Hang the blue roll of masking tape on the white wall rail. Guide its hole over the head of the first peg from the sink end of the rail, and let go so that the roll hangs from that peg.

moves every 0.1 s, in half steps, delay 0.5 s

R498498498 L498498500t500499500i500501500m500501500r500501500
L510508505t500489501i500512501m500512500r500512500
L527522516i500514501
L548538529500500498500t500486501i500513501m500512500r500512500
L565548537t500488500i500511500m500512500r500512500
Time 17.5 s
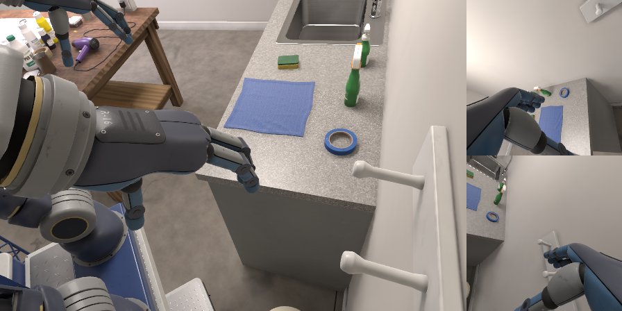C549 R481555286500600500590500544081t513490603i518589604m503590605r489590602e392553264 L434559362500600500410500456081t513510603i518411604m503411605r489410602e348556325

L573558541502500498500t500488500i500509500m500512500r500512500
L575562543t500489500m500503500r500506500
L573564543502500496500t500496500m500504500r500504500
L573566543502498496500t501488498i500508499m500504499
L573566543502498496500t502474493i500517497m500511498
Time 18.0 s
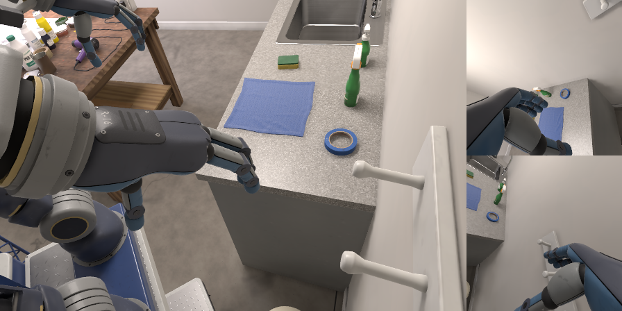C549 R481555285500600500590500544081t513490603i518589604m503590605r489590602e392553264 L442565366500600500410500456060t513497605i518426606m503423605r489423602e351555326

L573568541t500502500i500499500m500501500
L571568541502500496500
L571570541
L569570541502500496500
L569570539
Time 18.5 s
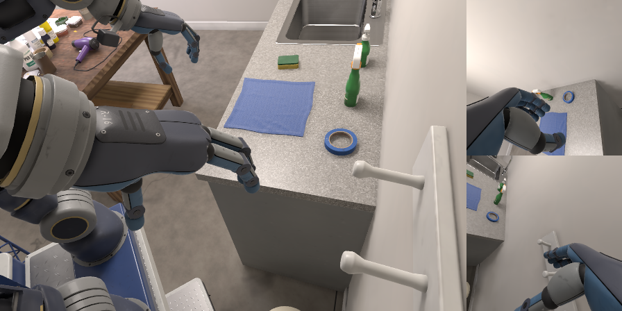C549 R481555286500600500590500544081t513490603i518589604m503590605r489590602e392553264 L462582378502600501411502455034t513482604i518437605m503434605r490433602e363552333

L569572539502500496500
L569574539
L567574537502498498500
L565574537502498498500
L565576535502500496500
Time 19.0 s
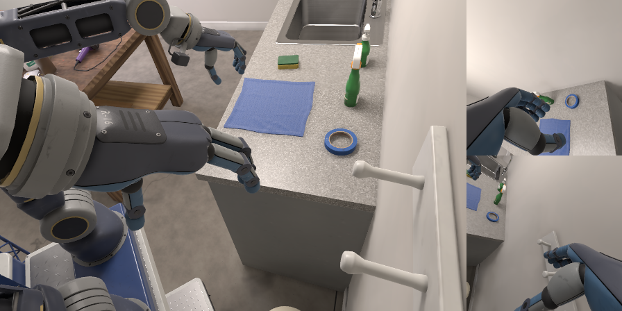C549 R481555286500600500590500544081t513490603i518589604m503590605r489590602e392553264 L482601390505600502411505455040t513487604i518434605m503434605r490433602e381551342

L565578537502500496500
L565578535502500496500
L563580536
L561580534502500496500
L559580534
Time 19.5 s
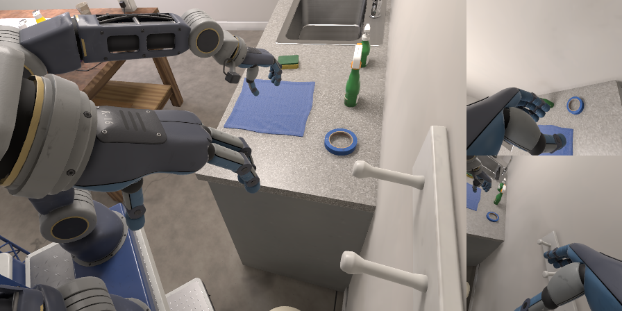C549 R481555286500600500590500544081t513490603i518589604m503590605r489590602e392553264 L500621401506600503411507454041t513487604i518434605m503434605r490433602e401555353

L559582534502500496500
L557584534
L556586532502498498500
L554588532502498496500
L552588528502500496500
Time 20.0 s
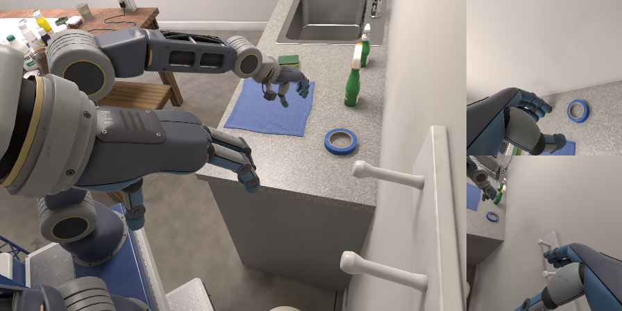C549 R481555286500600500590500544081t513490603i518589604m503590605r489590602e392553264 L518643411509600504411510455041t513487604i518434605m503434605r490433602e421566364

L550590528502500496500
L548592527
L544594525502500498500
L538592521
L529588516
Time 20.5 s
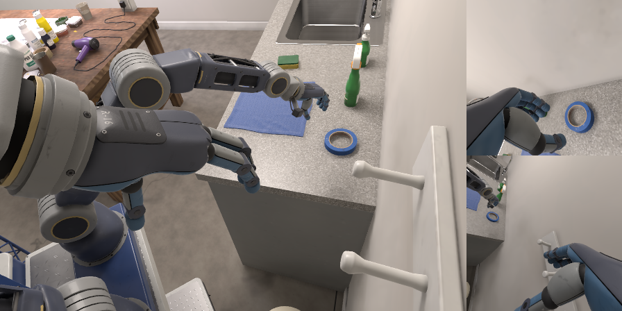C549 R481555286500600500590500544081t513490603i518589604m503590605r489590602e392553264 L533666420511599505412512454041t513487604i518434605m503434605r490433602e438585373

L521576513
L515564509
L506550506
L502536502
L500520500
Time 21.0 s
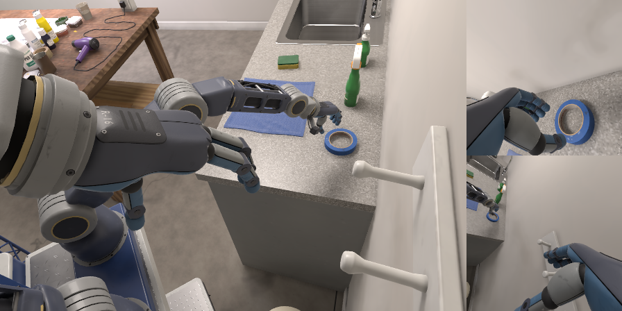C549 R481555286500600500590500544081t513490603i518589604m503590605r489590602e392553264 L545691427512599506412513454041t513487604i518434605m503434605r490433602e450609380

hold
hold
hold
hold
hold
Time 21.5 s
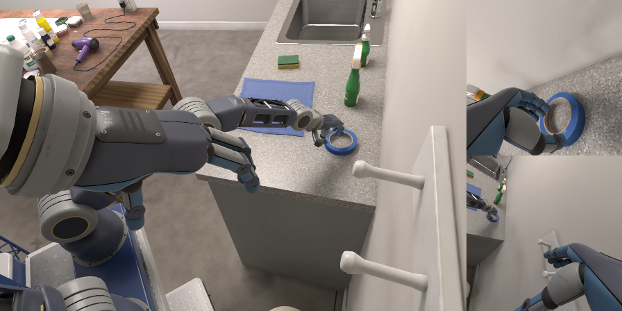C549 R481555286500600500590500544081t513490603i518589604m503590605r489590602e392553264 L549706429512599506412514454041t513487604i518434605m503434605r490433602e454626383

L496496498
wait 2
L498500500
L500520502
L500540502
L500546502
